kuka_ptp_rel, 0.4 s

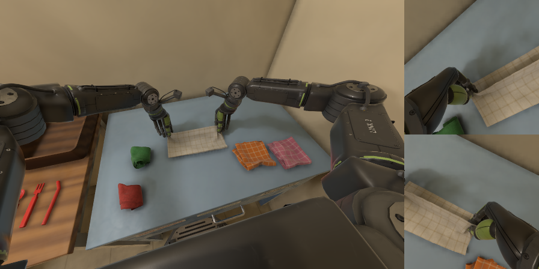R joints 84 49 -98 93 87 -65 56, 482 -202 867, -47 27 -84, 86 -6 -51, 0, tips 12 46 123, 22 49 125, 2 50 126, -13 47 121, -28 49 110. L joints 98 12 -119 74 104 -57 56, 515 18 867, -51 -9 -86, -86 7 50, 0, tips 11 -50 122, 22 -49 125, 2 -52 128, -13 -47 122, -27 -49 109. Torso joints 410. Base. Head -15 52. Camera 97 -21 1371, 59 -16 -79, -26 -97 0

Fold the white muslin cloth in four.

R: PTP_REL {A1 -0.67, A2 -0.88, A3 -0.12, A4 -1.78, A5 0.05, A6 0.66, A7 -0.90}
L: PTP_REL {A1 -1.88, A2 -0.34, A3 1.58, A4 -2.23, A5 -1.19, A6 -0.91, A7 -1.03}
SET_torso({t1 -1.2})
